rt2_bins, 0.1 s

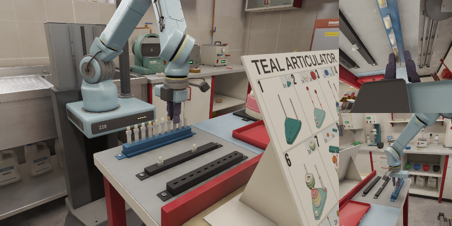R 534 36 67, 0 -1 -100, -100 1 0, 17. Base. Camera 997 -347 283, -75 58 -32, 61 79 1

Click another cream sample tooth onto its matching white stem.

0 129 128 132 128 128 128 193 128 128 128
